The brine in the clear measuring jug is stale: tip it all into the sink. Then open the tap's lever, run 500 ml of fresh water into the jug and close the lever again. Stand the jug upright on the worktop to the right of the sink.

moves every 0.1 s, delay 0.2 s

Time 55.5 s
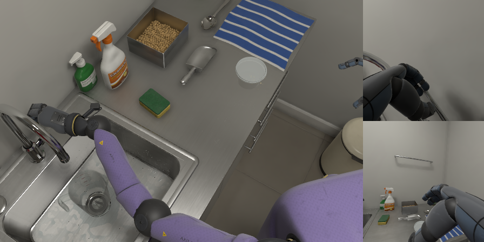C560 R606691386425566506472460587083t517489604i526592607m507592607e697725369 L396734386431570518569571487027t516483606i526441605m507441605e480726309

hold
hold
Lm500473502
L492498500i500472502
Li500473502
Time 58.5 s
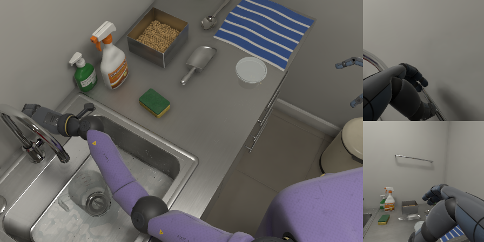C560 R604691386426566506471460587083t517489604i526592607m507592607e697725369 L391736387435573520572568487037t517485606i526433607m507433607e480723311

hold
hold
hold
hold
L501498498t500495500i500506500m500506500
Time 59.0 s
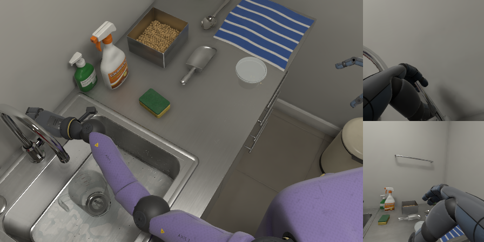C560 R604691386425566506471460587083t517489604i526592607m507592607e697725369 L392740387435573520572568487038t517487606i526433607m507433607e481724312

hold
Lt500495500i500506500m500506500
Lt500496500i500506500m500506500
Lt500496500i500501500m500506500
Lt500496500m500506500
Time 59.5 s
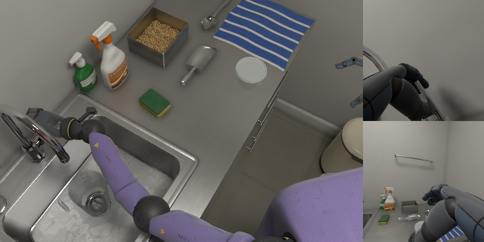C560 R604691386425566506471460587083t517489604i526592607m507592607e697725369 L391740387435573520572568487029t517482606i526438607m507438607e481724312

Lt500496500m500507499
Lt500495500
hold
Lt500495500
Lt500501500
